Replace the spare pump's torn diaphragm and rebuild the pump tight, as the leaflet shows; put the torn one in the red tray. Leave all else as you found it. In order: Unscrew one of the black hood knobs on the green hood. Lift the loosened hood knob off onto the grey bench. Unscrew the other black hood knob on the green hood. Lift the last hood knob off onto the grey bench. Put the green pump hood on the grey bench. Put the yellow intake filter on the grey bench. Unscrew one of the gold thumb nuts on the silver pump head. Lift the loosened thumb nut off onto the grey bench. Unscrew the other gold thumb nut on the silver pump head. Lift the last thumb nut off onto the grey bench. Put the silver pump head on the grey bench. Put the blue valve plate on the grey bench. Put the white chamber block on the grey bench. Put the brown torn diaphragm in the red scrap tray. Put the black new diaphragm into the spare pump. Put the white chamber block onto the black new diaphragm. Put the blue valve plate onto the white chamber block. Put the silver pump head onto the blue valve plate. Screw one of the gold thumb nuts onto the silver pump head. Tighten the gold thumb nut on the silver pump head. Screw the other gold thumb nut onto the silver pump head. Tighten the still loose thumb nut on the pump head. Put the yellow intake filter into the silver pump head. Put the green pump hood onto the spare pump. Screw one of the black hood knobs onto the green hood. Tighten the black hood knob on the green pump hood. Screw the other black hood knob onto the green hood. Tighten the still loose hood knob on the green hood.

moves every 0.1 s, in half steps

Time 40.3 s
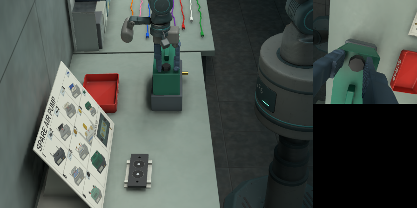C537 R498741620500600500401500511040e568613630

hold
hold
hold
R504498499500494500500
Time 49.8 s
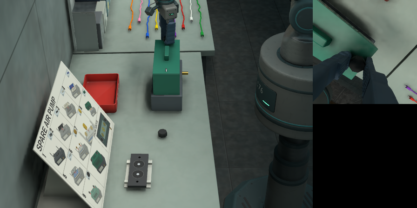C537 R502743672499600501467499594029e570612653

hold
R502498499499492498500
R502496499499480498500
R499496498499460498500
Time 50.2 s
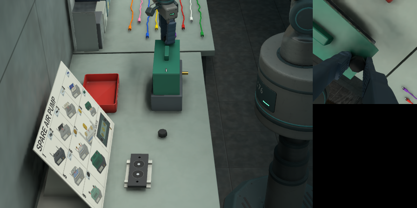C537 R502743672500600501459499591029e570613653

R497496497498438499500
R494496493498412499500
R493496490498390499500
R494496487500378500500
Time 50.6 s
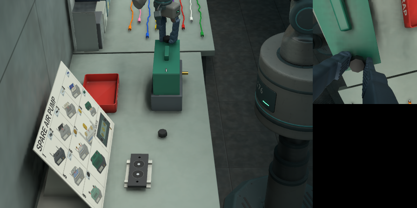C537 R500743670500600501411499546029e569613652

R497496484498376501500
R499496484498376499500
R504496484499376498500
R506496486499376498500
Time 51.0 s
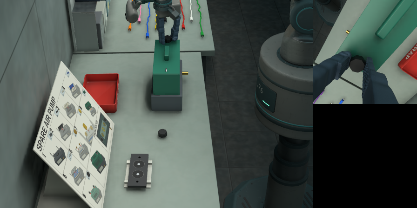C537 R500743667499600501409500459029e569613651

R511496486499378498500
R513496488499378498500
R514496490499378498500
R517496493499376498500
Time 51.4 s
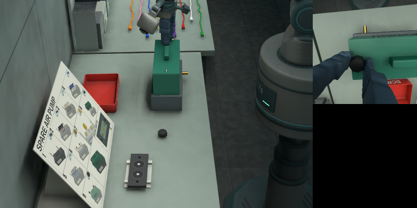C537 R503742665499600500473500404029e570612650

R518496497501376498500
R516496499501376498500
R518496503501378498500
R516496506502378499500
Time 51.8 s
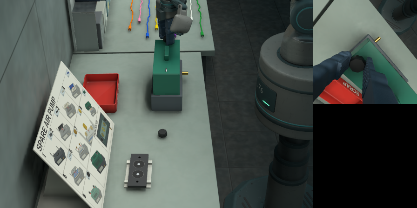C537 R506742665499600500558500418029e572611650

R513496509502376499500
R512496511502376499500
R508496512502376499500
R506496513502376499500
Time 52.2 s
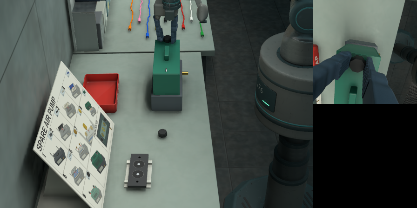C537 R507742668500600500600500494029e573610651

R502496514502378499500
R500496513502378499500
R495496512502380499500
R496496509502400499500
